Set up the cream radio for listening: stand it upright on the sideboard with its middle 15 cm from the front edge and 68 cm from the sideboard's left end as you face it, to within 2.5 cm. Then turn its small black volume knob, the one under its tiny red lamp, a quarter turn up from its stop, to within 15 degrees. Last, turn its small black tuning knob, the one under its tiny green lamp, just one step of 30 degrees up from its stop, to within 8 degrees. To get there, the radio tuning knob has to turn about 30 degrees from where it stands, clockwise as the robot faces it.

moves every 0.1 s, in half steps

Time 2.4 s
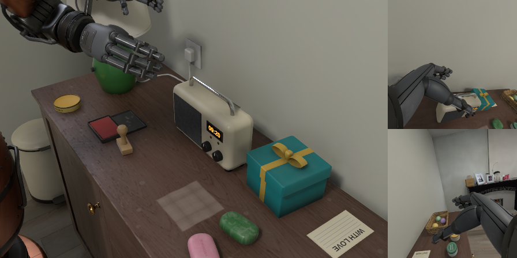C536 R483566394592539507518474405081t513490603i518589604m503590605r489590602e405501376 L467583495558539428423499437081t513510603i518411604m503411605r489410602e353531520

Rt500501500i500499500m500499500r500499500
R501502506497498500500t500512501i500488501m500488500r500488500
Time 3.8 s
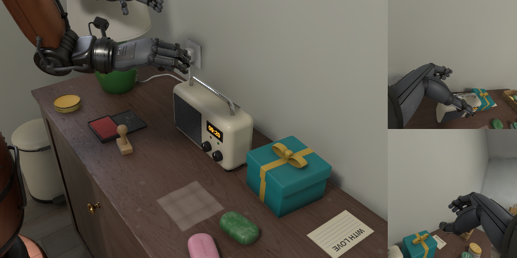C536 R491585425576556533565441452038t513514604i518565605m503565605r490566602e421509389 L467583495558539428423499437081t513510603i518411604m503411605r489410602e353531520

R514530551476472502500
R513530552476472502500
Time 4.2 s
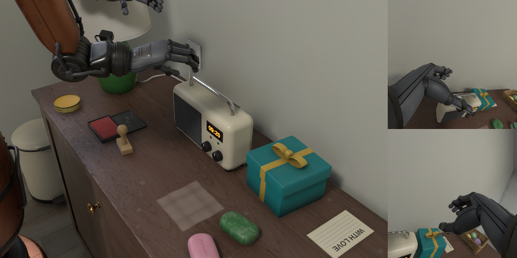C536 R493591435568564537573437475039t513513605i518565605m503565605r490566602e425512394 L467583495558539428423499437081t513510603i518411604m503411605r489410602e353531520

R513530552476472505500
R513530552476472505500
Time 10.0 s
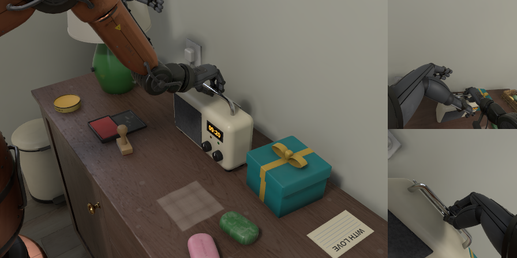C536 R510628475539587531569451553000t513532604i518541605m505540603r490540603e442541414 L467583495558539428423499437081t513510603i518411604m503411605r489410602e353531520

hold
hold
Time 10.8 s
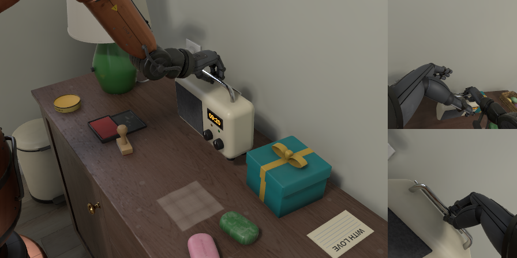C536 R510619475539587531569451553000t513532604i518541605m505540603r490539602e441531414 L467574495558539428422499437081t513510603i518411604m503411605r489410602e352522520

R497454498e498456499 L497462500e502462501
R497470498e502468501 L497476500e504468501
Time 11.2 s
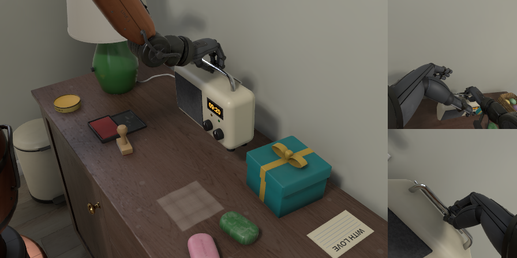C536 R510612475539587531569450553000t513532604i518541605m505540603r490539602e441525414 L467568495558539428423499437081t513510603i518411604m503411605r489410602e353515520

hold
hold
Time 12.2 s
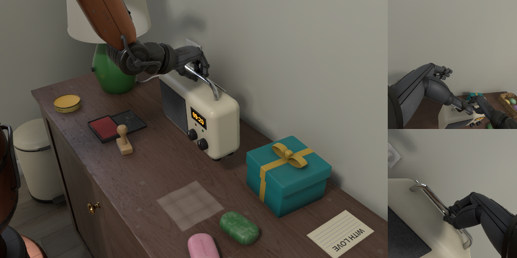C536 R498613465538588529570452553000t513532604i518541605m505540603r490539602e439518409 L467568495558539428422498437081t513510603i518411604m503411605r489410602e353516520

R441504412496500505500t502528486i498483492r500496497
R449508411496498505500
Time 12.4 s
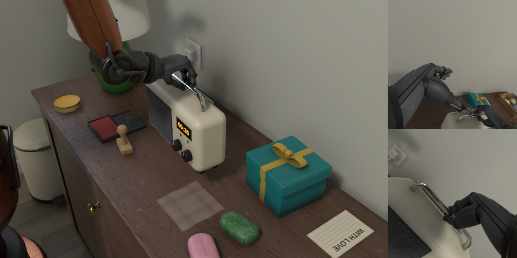C536 R491614455537589528570454554000t513532604i518542605m505539603r490539602e439515404 L467568495558539428422498437081t513510603i518411604m503411605r489410602e353516520

R458516420
R464526435498500503500
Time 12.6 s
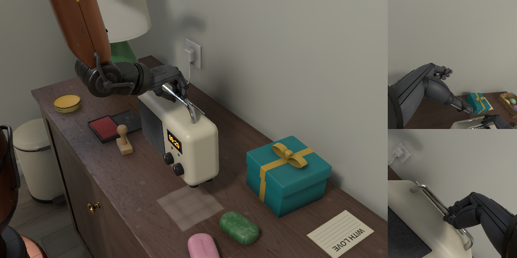C536 R487617446536589528570455555000t513531604i518542605m505539603r490538601e440515400 L467568495558539428422499437081t513510603i518411604m503411605r489410602e353516520

R467534450498500503500
R473538467498500503500
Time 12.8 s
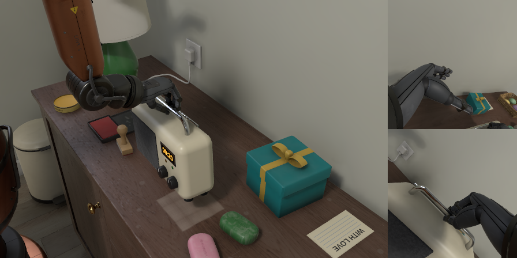C536 R483621441535590527571456555000t513531604i518542605m505539603r490538601e442517398 L467568495558539428422499437081t513510603i518411604m503411605r489410602e353516520

R482532481
R490524490
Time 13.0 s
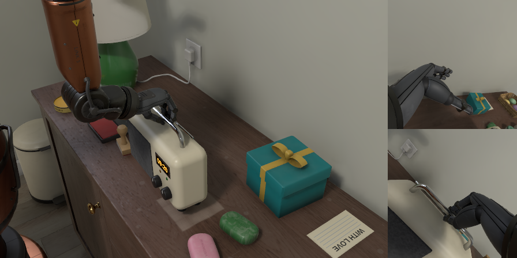C536 R481626439534590527572457555000t513531604i518542605m505539603r490538601e444521398 L467568495558539428423499437081t513510603i518411604m503411605r489410602e353516520

R494516495
R496510499
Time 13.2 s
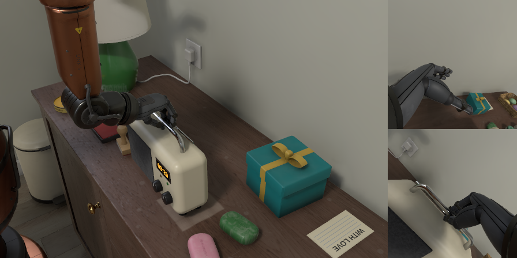C536 R481628438534590527571457555000t513532604i518542605m505539603r489539601e445523398 L467568495558539428422499437081t513510603i518411604m503411605r489410602e353516520

R494504501
hold
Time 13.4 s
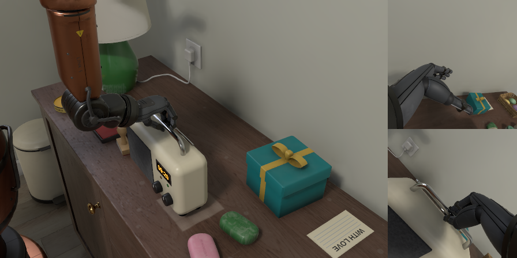C536 R481629438534590527571456555000t513532604i518542605m505539603r489539602e445524398 L467568495558539428422499437081t513510603i518411604m503411605r489410602e353516520

hold
hold
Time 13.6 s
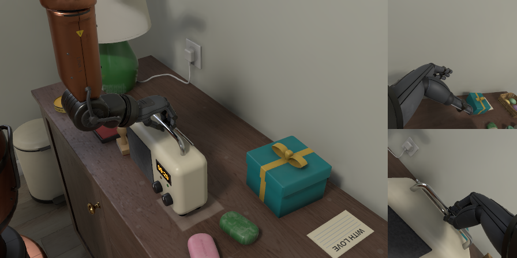C536 R481629438534590527571456555000t513532604i518542605m505539603r489539602e445524398 L467568495558539428423499437081t513510603i518411604m503411605r489410602e353516520

R496504502t501518493i499489495m500497499r501497499
R496502502t500503499i500498499m500499500r500499500
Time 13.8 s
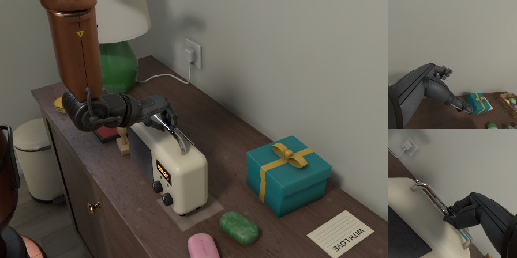C536 R482629438534590527571456555000t513532604i518542605m505539603r489539602e445524398 L467568495558539428423499437081t513510603i518411604m503411605r489410602e353516520

R494496501t500498500i500502500m500502500r500502500
R493494502t500496500i500504500m500504500r500504500
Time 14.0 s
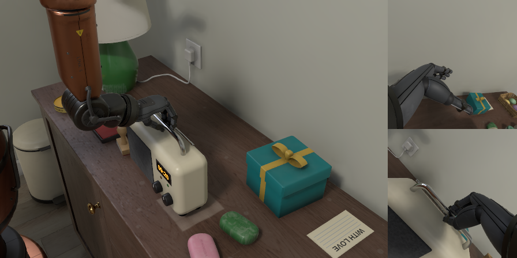C536 R481628438534590527571457555001t512529604i518544606m505541603r489541602e445524398 L467568495558539428423499437081t513510603i518411604m503411605r489410602e353516520

R496490502t500493500i500510500m500510500r500509499
R496488499t500480500i500526500m500521501r499530500
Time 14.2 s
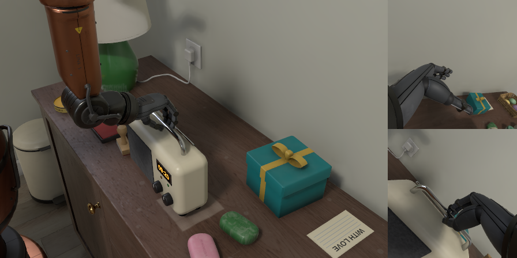C536 R481627438534590527571457555011t512525604i518549605m505547604r489546602e445523398 L467568495558539428423499437081t513510603i518411604m503411605r489410602e353516520

R494486495503502502500t500477499i499519499m499527500r500529499
R492484491509506504500t500485499i499513499m499517501r501517500
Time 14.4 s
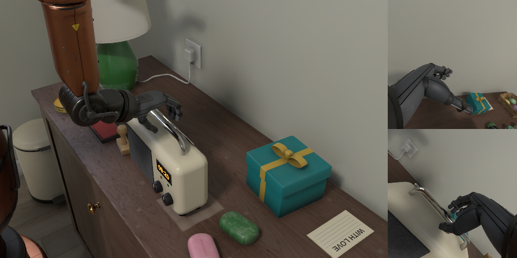C536 R480626438533590528572456553042t513510604i518565605m504564604r489568602e444521398 L467568495558539428423499437081t513510603i518411604m503411605r489410602e353516520

R485476486518512506500t500497500
R482468481526518509500t500504501
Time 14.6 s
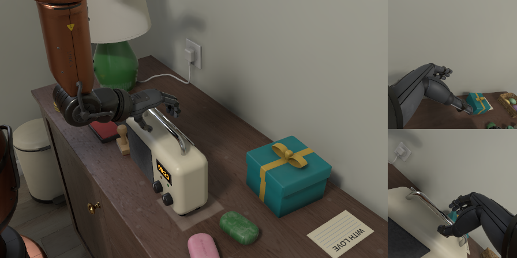C536 R479624437533589532575455548047t512508604i517566605m504567605r489569602e444520395 L467568495558539428422499437081t513510603i518411604m503411605r489410602e353516520

R478478476529520512500r500498500
R477490475529520512500r500499500
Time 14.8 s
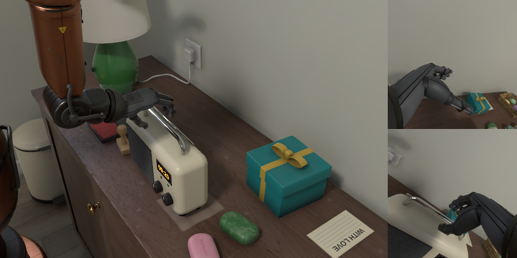C536 R476621434532586541582453534043t512511605i517566605m504567605r490568602e444519391 L467568495558539428422499437081t513510603i518411604m503411605r489410602e353516520

R477500475529520512500t500501500
R477506475529520512500
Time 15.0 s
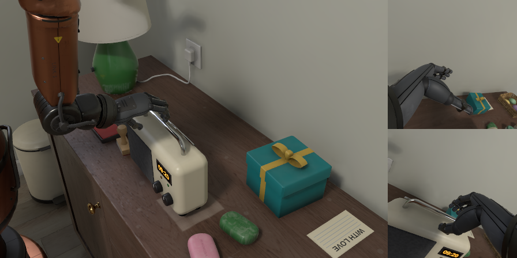C536 R474620432531583546585454526043t513512605i517566605m504567605r490567602e445521388 L467568495558539428422499437081t513510603i518411604m503411605r489410602e353516520

R477506475530520510500
R477506475530520510500
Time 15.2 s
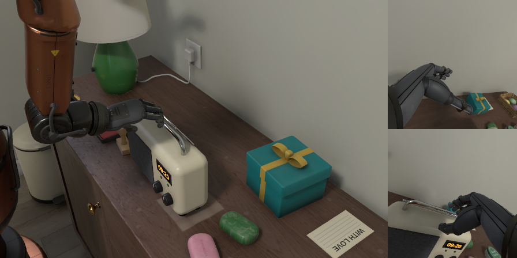C536 R471621429532578554589455511042t513512605i517566605m504567605r490567602e446525385 L467568495558539428422499437081t513510603i518411604m503411605r489410602e353516520

R475506473529520512500
R477506475530520510500
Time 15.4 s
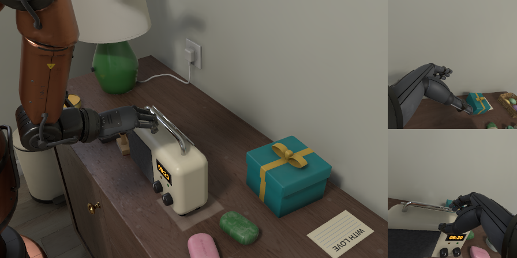C536 R469622427533574559591458502042t513512605i517566605m504567605r490567602e448528382 L467568495558539428422499437081t513510603i518411604m503411605r489410602e353516520

R477508475532520511500
R477508475530520513500
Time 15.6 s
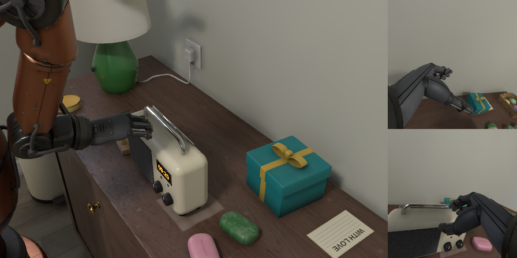C536 R466622424535568565592462490042t513512605i517566605m504567605r490567602e449533378 L467568495558539428422499437081t513510603i518411604m503411605r489410602e353516520

R477506475529520512500
R477506475530520510500
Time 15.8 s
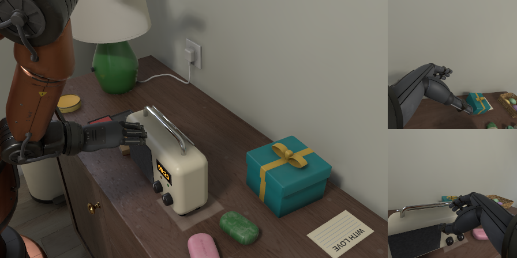C536 R464623421537562569592468479042t513512605i517566605m504567605r490567602e450537375 L467568495558539428422499437081t513510603i518411604m503411605r489410602e353516520

R480510477530520510500
R483512480529518512500
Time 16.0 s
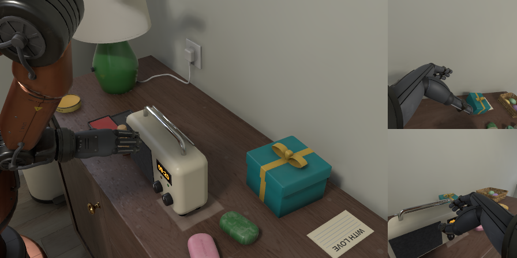C536 R462624419540555573592475469042t513512605i517566605m504567605r490567602e451542371 L467568495558539428422499437081t513510603i518411604m503411605r489410602e353516520

R486516482529518512500
R489518484530520510500
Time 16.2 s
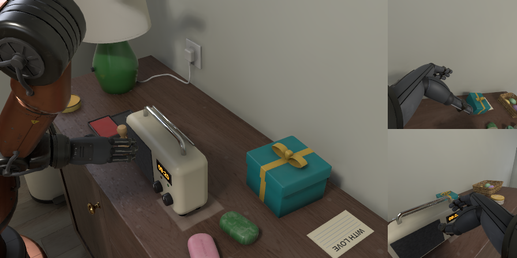C536 R460625417543549576590483460042t513512605i517566605m504567605r490567602e451547368 L467568495558539428422499437081t513510603i518411604m503411605r489410602e353516520

R494522488530520510500
R499526492529520512500e501546486
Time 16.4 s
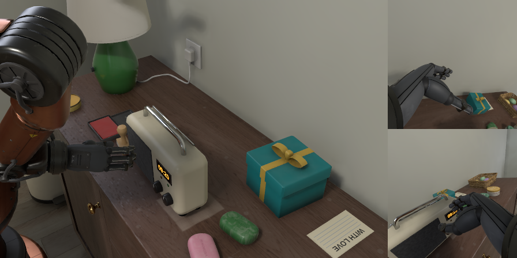C536 R460627416547542578587492452042t513512605i517566605m504567605r490567602e451553365 L467568495558539428422499437081t513510603i518411604m503411605r489410602e353516520

R501528496529520512500
R502530497529520512500
